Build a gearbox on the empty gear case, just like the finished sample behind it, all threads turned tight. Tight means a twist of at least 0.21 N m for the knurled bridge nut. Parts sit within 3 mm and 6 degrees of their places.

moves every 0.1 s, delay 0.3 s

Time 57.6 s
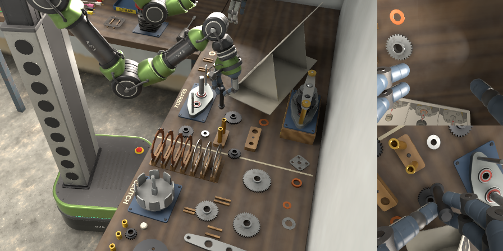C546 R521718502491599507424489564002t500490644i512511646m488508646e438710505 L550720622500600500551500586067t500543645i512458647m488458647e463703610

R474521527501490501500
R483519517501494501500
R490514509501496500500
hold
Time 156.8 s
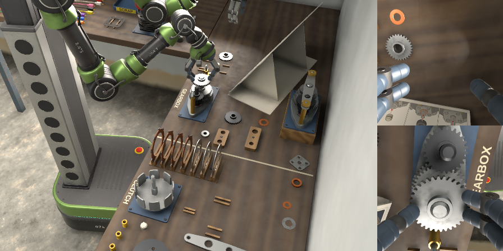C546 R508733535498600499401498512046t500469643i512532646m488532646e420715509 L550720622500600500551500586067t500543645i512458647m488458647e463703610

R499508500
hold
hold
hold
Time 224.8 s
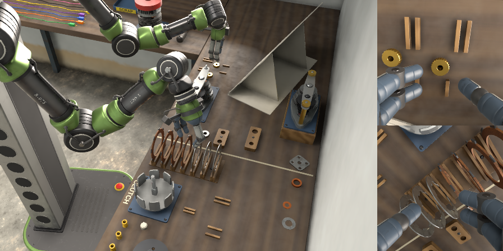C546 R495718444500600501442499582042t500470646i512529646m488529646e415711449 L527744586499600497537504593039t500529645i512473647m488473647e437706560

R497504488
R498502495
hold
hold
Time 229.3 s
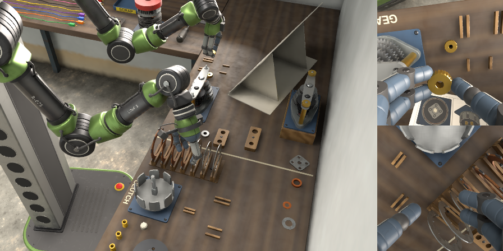C546 R494720432500600500451500587042t500470646i512529646m488529646e413712445 L518722558498600497556504583019t500520644i512484646m488484646e434708551

L480494438500516501500
L480497438499517501500
L480501439499517501500
L481503441499516500500
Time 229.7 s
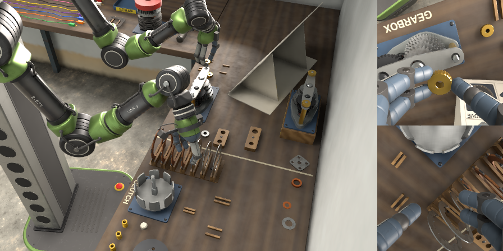C546 R494720432500600500451500587042t500470646i512529646m488529646e413712445 L511718537497600497571504571019t500520644i512484646m488484646e430709544

L483505447499515500500
L485506454499513500500
L488507465499510500500
L491507475499507500500
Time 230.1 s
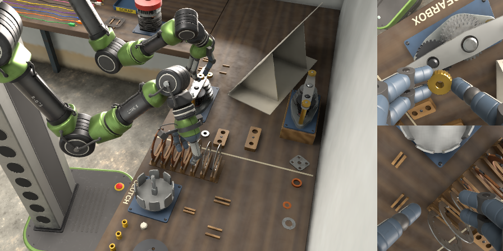C546 R494720432500600500451500587042t500470646i512529646m488529646e413712445 L506719520496600498582505558019t500520644i512484646m488484646e428710540

L495506486
hold
L498501498
hold
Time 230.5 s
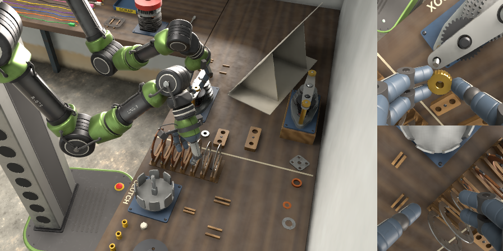C546 R494720432500600500451500587042t500470646i512529646m488529646e413712445 L502722507496600497588505548019t500520644i512484646m488484646e424710536

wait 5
L499499502
hold
L499499501
hold
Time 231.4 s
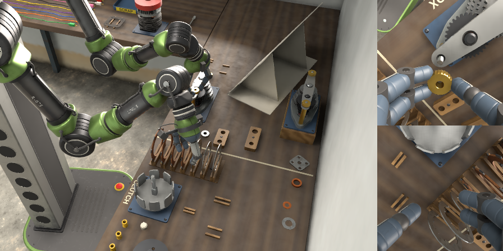C546 R494720432500600500451500587042t500470646i512529646m488529646e413712445 L502722507495600497588505547019t500520644i512484646m488484646e424710536

hold
L496501503
L494502507
L493503508500500501500
L493503508
L495503505
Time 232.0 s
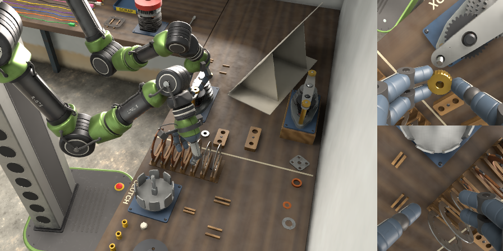C546 R494720432500600500451500587042t500470646i512529646m488529646e413712445 L501723507495600497588505547019t500520644i512484646m488484646e423711537

L496504504
L498504502
L498505501
L499506500
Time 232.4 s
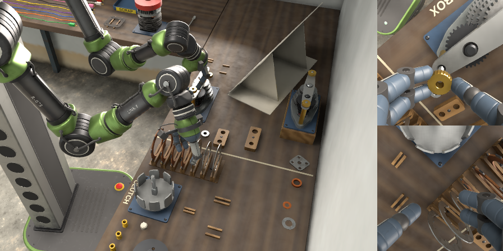C546 R494720432500600500451500587042t500470646i512529646m488529646e413712445 L499724510495600497588506547019t500520644i512484646m488484646e422711538

L499506500
L499506500
L499505500
L499504501
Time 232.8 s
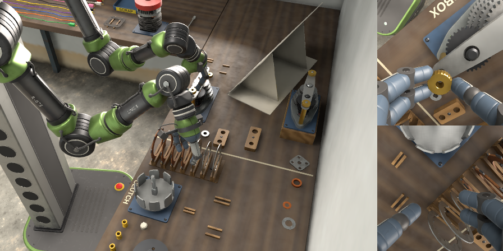C546 R494720432500600500451500587042t500470646i512529646m488529646e413712445 L499726510494600497588506547019t500520644i512484646m488484646e421712539

L499503501
hold
L499500500
hold
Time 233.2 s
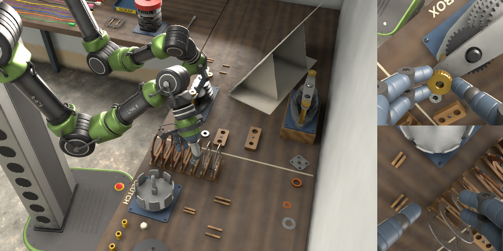C546 R494720432500600500451500587042t500470646i512529646m488529646e413712445 L499728510495600497588506547019t500520644i512484646m488484646e420712539

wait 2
Lt500491497i500508497m500508497
L499499500500499500500t500497499i500503499m500503499
Lt500501500i500499500m500499500
Lt500502500i500498500m500498500
L499495500t500503500i500497500m500497500
L499490501t500504500i500496500m500496500
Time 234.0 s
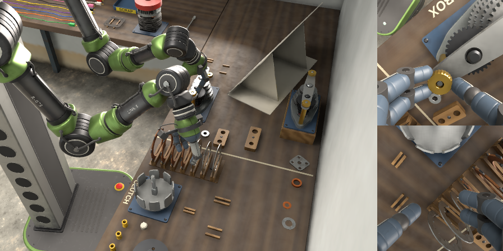C546 R494720432500600500451500587042t500470646i512529646m488529646e413712445 L499728510495600497588506548020t500521644i512483646m488484646e420712539

L499482502t500507500i500491500m500491500
L500477505500498499500t500505500i500493500
L502479513501495498500t500502501i500495500
L503485522502491497500t500500501
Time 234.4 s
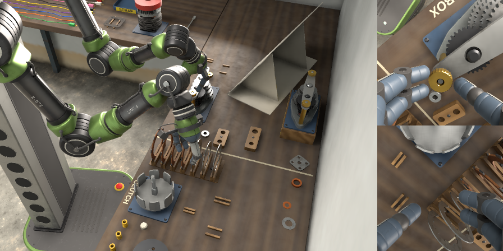C546 R494720432500600500451500587042t500470646i512529646m488529646e413712445 L499725510495600497587506548030t500526645i512478646m488479646e421712539

L504492527502489497500
L504497527502489497500
L503499522502491498500
L502499516502493498500t500501500
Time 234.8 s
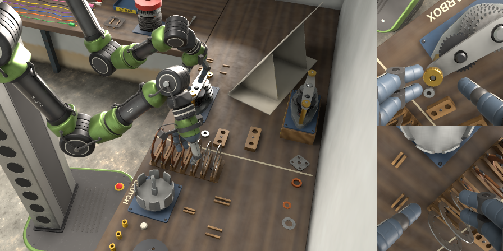C546 R494720432500600500451500587042t500470646i512529646m488529646e413712445 L500720515497600498584503554038t500528645i512473646m488473646e423711539

L501499509501496499500
hold
hold
hold
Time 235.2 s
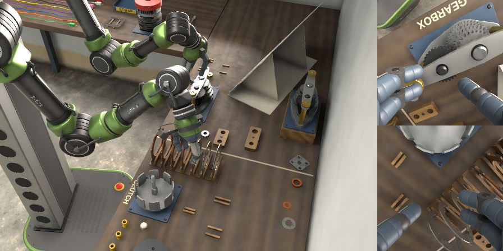C546 R494720432500600500451500587042t500470646i512529646m488529646e413712445 L502720522500600500578500562038t500528646i512473646m488473646e423712540

hold
R499500500
Re498497500 L499500500e499497500
Re497494500 Le497494501
Re495491500 Le495491502
Re493489500 Le494489503
Re492486500 Le493486503
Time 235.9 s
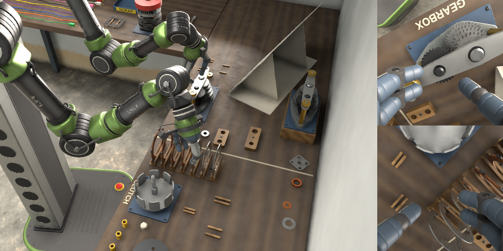C546 R494720432500600500451500587042t500470646i512529646m488529646e413711445 L502720522500600500578500563039t500529646i512473646m488473646e422711541

Re491484500 Le492484504
Re490482500 Le491482504
Re489480500 Le491480504
R499500500e489478500 Le491478504
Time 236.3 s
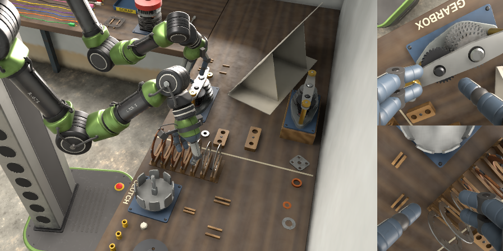C546 R494720432500600500451500587042t500470646i512529646m488529646e411708445 L502719522500600500578500563039t500529646i512473646m488473646e421708542

Re489477500 Le490477504
Re490476500 Le491476504
Re490476500 Le491476504
Re491476500 Le492476504
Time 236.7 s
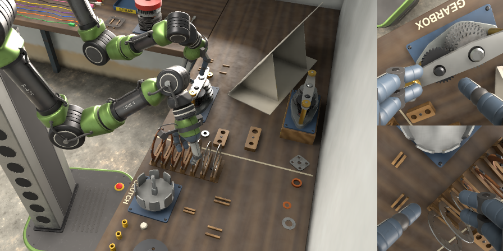C546 R494720432500600500451499587042t500470646i512529646m488529646e407700445 L502720522500600500578500563039t500529646i512473646m488473646e417700543

Re492476500 Le493476503
Re493476500 Le493476503
Re493476500 Le494475503
Re493475500 Le494475503
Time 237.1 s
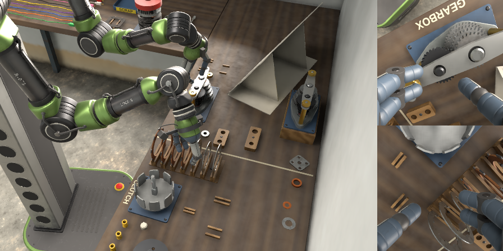C546 R494720432500600500451500587042t500470646i512529646m488529646e404694445 L502720522500600500578500563039t500529646i512473646m488473646e414693544

Re494475500 Le495474502
R499499501e495476500 Le496476502
Re497480500 Le497480501
Re498484500 Le498484501
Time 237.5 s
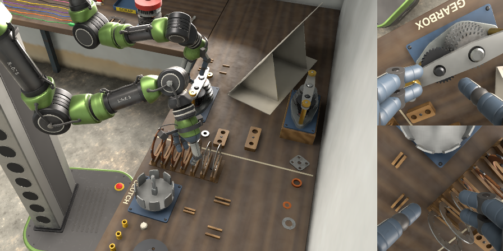C546 R494720432500600500451500587042t500470646i512529646m488529646e401683445 L502720522500600500578500563039t500529646i512473646m488473646e411683546

R499498500e498488500 Le499488501
R499498500e499491500
Re500494500 L499498501
hold
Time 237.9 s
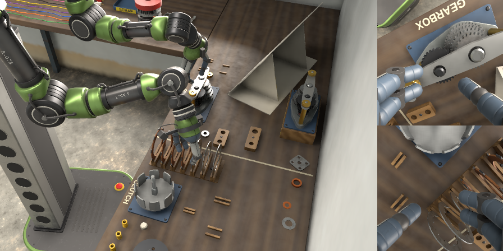C546 R494720432500600500451500587042t500470646i512529646m488529646e400677445 L502720522500600500578500563039t500529646i512473646m488473646e410677546

hold
L499499500
hold
hold
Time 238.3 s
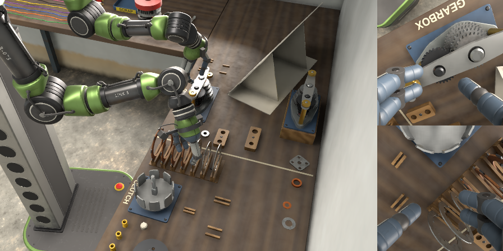C546 R494720432500600500451500587042t500470646i512529646m488529646e399676445 L502720522500600500578500563039t500529646i512473646m488473646e410676546

L501497505500499500500
L503496512500497500500
L506493523500494500500
L509492533500491500500
L514492545499488501500
L517494555499485501500
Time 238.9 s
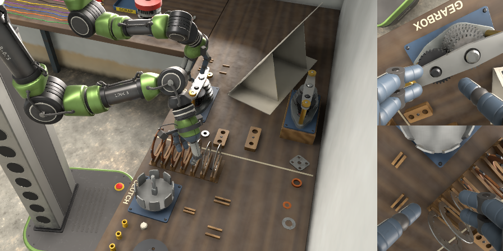C546 R494720432500600500451500587042t500470646i512529646m488529646e399676445 L503719525500600500576500565039t500529646i512473646m488473646e411676547

L520498562499484501500
L520505564499483501500
L520515562499484500500
L518525558500485500500
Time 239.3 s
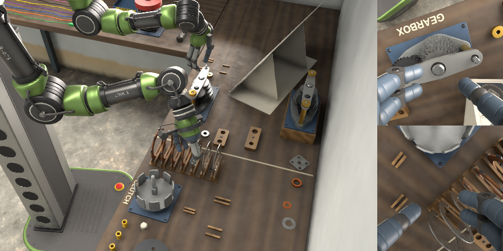C546 R494720432500600500451500587042t500470646i512529646m488529646e399676445 L509717542499600498565502576039t500529646i512473646m488473646e415675549

L515538549500488500500
L511546539500491500500
L507548526500494500500
L503544515
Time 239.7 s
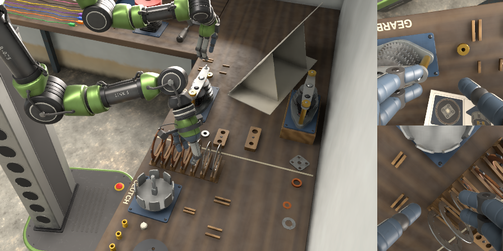C546 R494720432500600500451500587042t500470646i512529646m488529646e399676445 L516725562498600497550504586039t500529646i512473646m488473646e422673553

L501535507
L499524503
L499513501
hold
